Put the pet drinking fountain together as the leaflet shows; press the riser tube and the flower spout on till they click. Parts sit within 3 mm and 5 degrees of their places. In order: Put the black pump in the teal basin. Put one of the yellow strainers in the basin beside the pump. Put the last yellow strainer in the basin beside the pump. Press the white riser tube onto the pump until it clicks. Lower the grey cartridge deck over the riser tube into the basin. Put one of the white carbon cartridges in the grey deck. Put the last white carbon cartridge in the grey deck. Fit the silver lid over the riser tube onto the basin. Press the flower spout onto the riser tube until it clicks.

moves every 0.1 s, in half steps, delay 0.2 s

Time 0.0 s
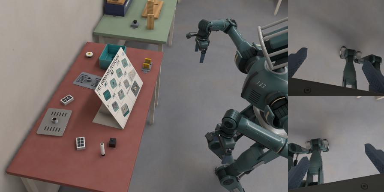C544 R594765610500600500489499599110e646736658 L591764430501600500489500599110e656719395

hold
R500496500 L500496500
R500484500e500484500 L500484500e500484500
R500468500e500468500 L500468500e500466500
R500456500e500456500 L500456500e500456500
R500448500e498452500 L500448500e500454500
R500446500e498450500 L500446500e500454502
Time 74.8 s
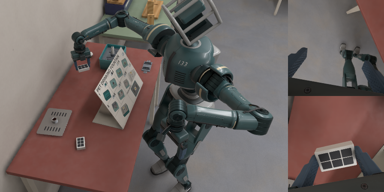C544 R413784604500600501591500542069e474717641 L534737417501600500444500583110e608693416

R562478605500526500500e584476546
R562484605500526500500e584482538
R562490603500526500500
R564496603502524498500
R564498605502524498500
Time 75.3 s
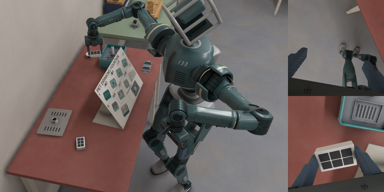C544 R431778636500600500599500515069e502708656 L534737417501600500444500583110e608693416

R564500607500526500500e574490513
R562504607500526500500
R560508603500526500500
R558508599500524500500
R547506576502518500500
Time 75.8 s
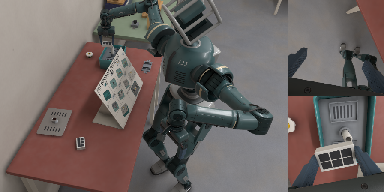C544 R448779665501600500600499491069e520704659 L534737417500600500444500583110e608693416

R532506553502514500500
R515504529
hold
hold
hold
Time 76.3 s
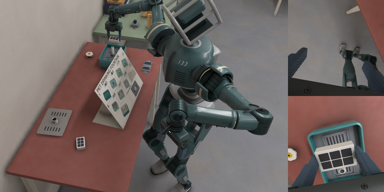C544 R456780677501600501598499481069e525704660 L534737417501600500444500583110e608693416

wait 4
R500516498e496512502
R498532496e496518502
R498548496
R498558498
R498560498
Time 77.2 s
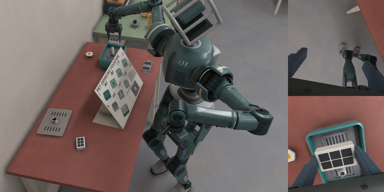C544 R455785677501600500598499481069e524707660 L534737417501600500444500583110e608693416

R500556500
R500544500
R500532500
R500516500
hold
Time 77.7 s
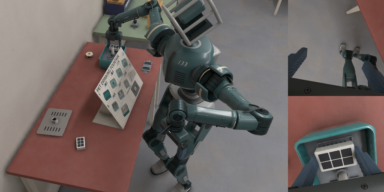C544 R455799676501600500598499481069e520710660 L534737417501600500444500583110e608693416

hold
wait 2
R502502500
R502506500
R502512500
R500518500
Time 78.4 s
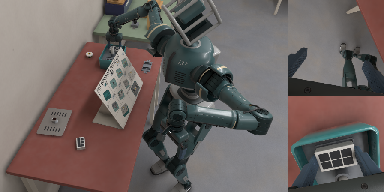C544 R456801676501600500598499481069e520710660 L534737417501600500444500583110e608693416

R500524500
R500528500500500498500e492514500
R500528500
R500526500
R502514500
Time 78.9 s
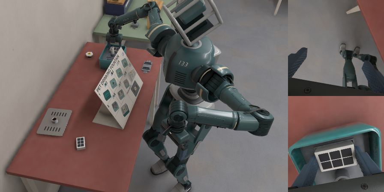C544 R456802676501600500598499481069e518712660 L535738416500600501444500583110e608693416

R502502502
R502500502
hold
hold
R500500500
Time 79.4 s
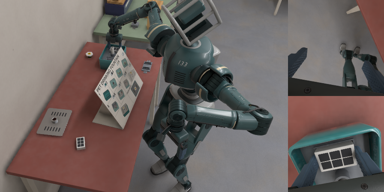C544 R456802677501600500598499481069e519711660 L534737417501600500444500583110e608693416

R500500500500500500516
hold
hold
hold
hold
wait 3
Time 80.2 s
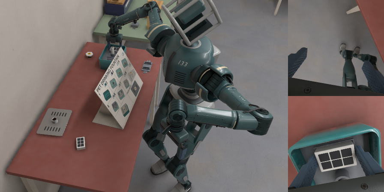C544 R456802677501600500598499481083e519711660 L534737417501600500444500583110e608693416

hold
hold
R500472500
R500440498500500500509
R500408492500506500500e528472499
R495390482500514500500e528468497
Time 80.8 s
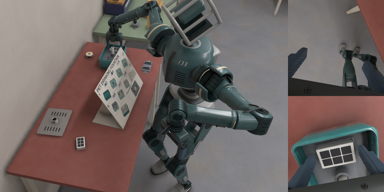C544 R456798677501600500598499481085e520710660 L534737417501600500444500583110e608693416

R487386465500520500500e516468497
R480396443500522498500e508466494
R473420419500520498500e492476496
R464448398500520498500e476486497
R459476386500522500500e460496498
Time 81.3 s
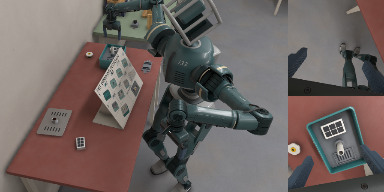C544 R452769664501600501593499464094e525700659 L534737417501600500444500583110e608693416

R459494382500522500500e448504498
R459502380500522500500
R459504382500522500500
R461504380500522500500
R463502378500522500500
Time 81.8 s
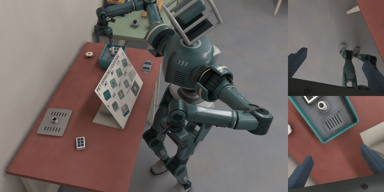C544 R441766632501600501584500446094e510701658 L534737417501600500444500583110e608693416

R467502379500522500500
R473504379500522500500
R475504377500522500500
R477502377500522500500
R481502377500522500500
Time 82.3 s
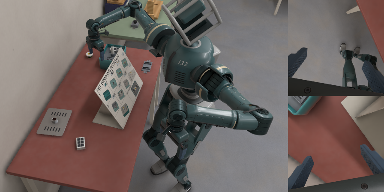C544 R433766599501600501572500430094e487709650 L534737417501600500444500583110e608693416

R483502377500522500500
R485502377500522500500e419538423
R487504375500522500500e424532411
R489502373500522502500
R493504374498522500500
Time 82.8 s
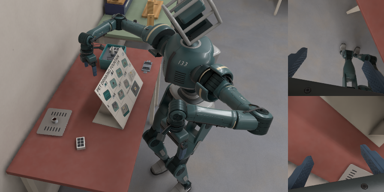C544 R428767565502600501556500417094e464721629 L534737417501600500444500583110e608693416

R495502374500522500500
R495502374500522500500
R497504376500522500500
R497504376500522500500
R499502378500520502500
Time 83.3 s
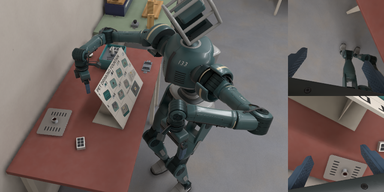C544 R427768530502600501537500407094e450727599 L534737417501600500444500583110e608693416

R501502382500520502500
R500502406500516500500
R499502434498510500500
R499502468
hold
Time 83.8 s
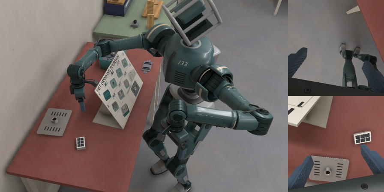C544 R427768502502600501521501402094e449727572 L534737416501600500444500583110e608693416

hold
R500500500500500500500
R500500500
B501501500
B504505501
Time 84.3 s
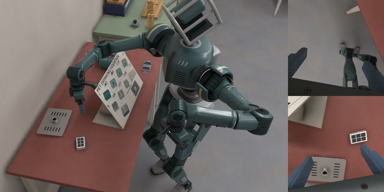C544 R427768501502600501521500402094e449727571 L534737417501600500444500583110e608693416

B511512501
B518520502
B523526503
B525529503
B525528503
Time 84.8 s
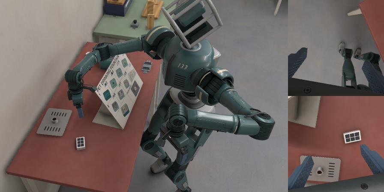C544 R426768493502600501522500402094e448727565 L534737408501600500444500583110e607693409

B521524503
B514516502
B507507501
hold
hold
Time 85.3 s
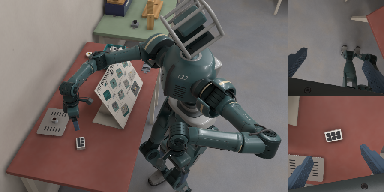C544 R425768474502600501523501403094e446727545 L533738391500600501443500582110e607693391

hold
hold
hold
hold
hold
Re496482502
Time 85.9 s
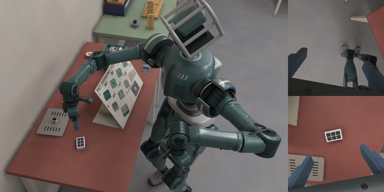C544 R424768475502600501523500403094e446727545 L533737392501600500443500582110e607693392

R500498498e494460506
Re494450506
Re496446508
R500500500e498446506 Le502500500
Re502448504
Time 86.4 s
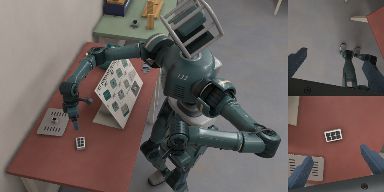C544 R424768475502600501523501403094e444717547 L533737392501600500443500582110e607693392

R502498498e502452496
R502498496e506446494
Re508446492
Re510450492
R500498498e512452489
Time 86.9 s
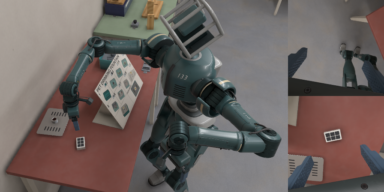C544 R425768475502600501522501403094e446703546 L533737392501600500443500582110e607693392

Re515452485
R500500498498500500500e517452483
Re519452479
R502500498e521456475
Re523458473
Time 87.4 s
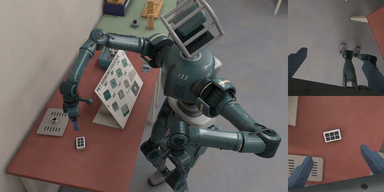C544 R424768475502600501522500403094e450689541 L533737392501600500443500582110e607693392

R502500498500498500500e525462471
Re517476481
hold
hold
hold
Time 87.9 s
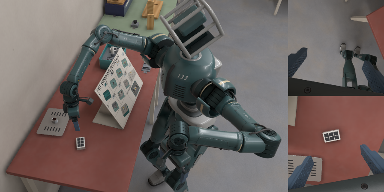C544 R425768475502600501523500403094e454682536 L533737392501600500443500582110e607693392

R498524504e492516502
R494550506500502502500e482536505
R492572508e474558511
R492582510500502500500e471570513
R490586512500504500500e473578517
R490586512e477582517
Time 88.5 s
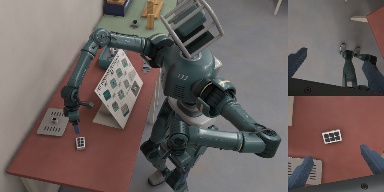C544 R424780476501600501522500402094e449693538 L533737392501600500443500582110e607693392

R492590512500502502500e482588511
R492588510
R492588510500502500500
R492584508500502500487
R496570504
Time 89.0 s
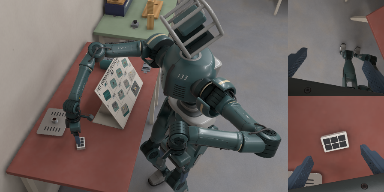C544 R421804479501600501520500402094e446714539 L533737392500600500443500582110e607693392

R498550502500500502500
R500526500
R500508500
hold
hold
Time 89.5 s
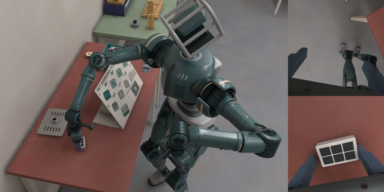C544 R421818480501600501520501402081e447721536 L533737392501600500443500582110e607693392

hold
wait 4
R502474502e495488518
R502444502500500500513e491474526
R502412500
R504394498
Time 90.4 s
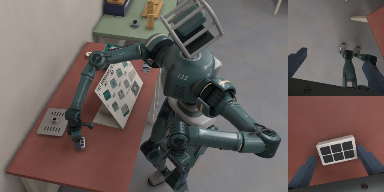C544 R421812480501600500520500402084e446719539 L533737392501600500443500582110e607693392

R506384496
R506382498500498498500
R506386498
R508392498
R506412498
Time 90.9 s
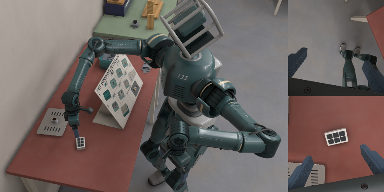C544 R422782479501600500520500402094e446702546 L533737392501600500443500582110e607693392

R504442500
R502472500
R500492500
R500500500
hold
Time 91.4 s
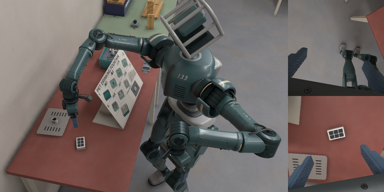C544 R423768479501600501520500402094e447696548 L533737392501600500443500582110e607693392

hold
hold
hold
R500502500
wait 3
Re504486494
R500500498500498500500e511468486
Re515458481
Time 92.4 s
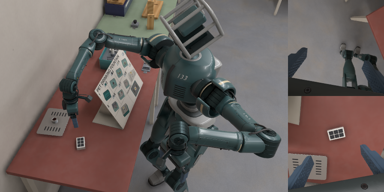C544 R423768479501600501520500402094e447695548 L533737392501600500443500582110e607693392

R502500498e519456479
R500500498e521458477
R500500498e521464475
Re523464473
Re521470475
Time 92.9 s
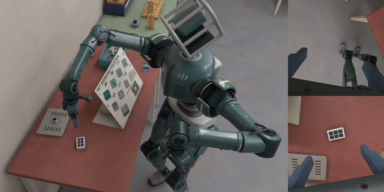C544 R423768479501600501521501402094e452684541 L533737392501600500443500582110e607693392

hold
hold
R500504500
R500524500
R498548500e482538503
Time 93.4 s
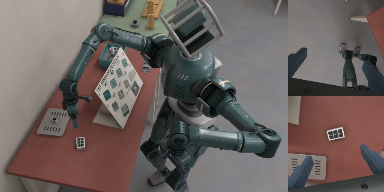C544 R423768479501600501521501402094e455680538 L533737392501600500443500582110e607693392

R496570502e472560511
R494584502498502500500e470572511
R494590502e474578511
R494588502e478584509
R494588502500502500500e484586507
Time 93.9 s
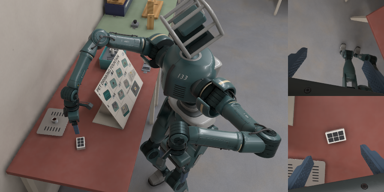C544 R422785479501600500520500402094e448696540 L533737392500600500443500582110e607693392

R496588502e490584504
R496588502e496574498
R496584502500500500487
R500570500
R500552500
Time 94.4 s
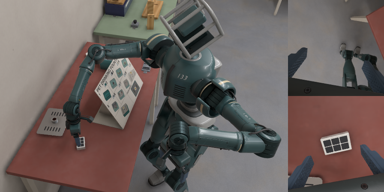C544 R421806479502600500520500402094e446714540 L533737392501600500443500582110e607693392

R500528500
hold
hold
hold
hold
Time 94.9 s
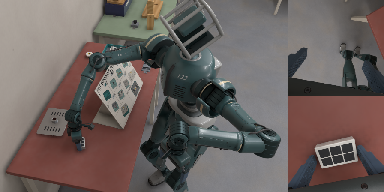C544 R421818479502600500520500402081e447722537 L533737392501600500443500582110e607693392

hold
R506500496
R512500495500500500460
R508500496500500502460
R502500500500500500460
R500500500500500500460
R500500500500500500490
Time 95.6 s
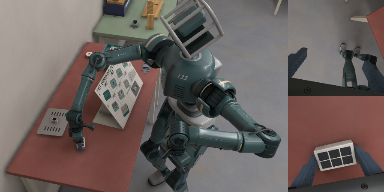C544 R423818479501600500520500402069e447722537 L533737392501600500443500582110e607693392

R500500500500500500490
R500500500500500500490
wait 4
R497478514
R495458532500496500500
R487452566500488500500e485468575
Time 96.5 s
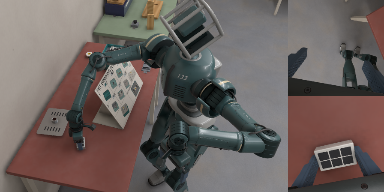C544 R423818479501600500520500402069e447722537 L533737392501600500443500582110e607693392

R480460595500480500500e486476601
R475466613498478500500
R477474617500478500500
R477478619502478500500
R477480619502476498500e520502607
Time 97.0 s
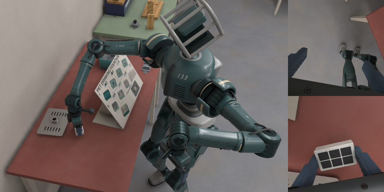C544 R419807498501600499532499405069e444714558 L533737392500600500443500582110e607693392

R479482619500476500500e526508603
R481482621500478500500e534500600
R489478620500478500500e538492590
R495478620500478500500
R505480620500478500500
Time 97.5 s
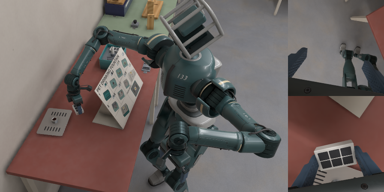C544 R412801534501600500554499416069e452712592 L533737392501600500443500582110e607693392

R511480621500478500500
R517480619502478500500
R523480617502476500500
R527480615500476498500
R533478617500478498500
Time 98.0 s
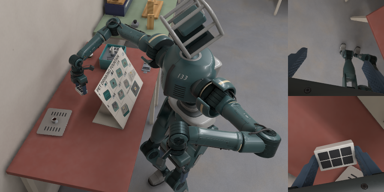C544 R415795567501600500570500429069e470715616 L533737392501600500443500582110e607693392

R537478614500478500500
R541480612500478500500
R547480614500476500500
R549480610500476500500
R551480608500478500500
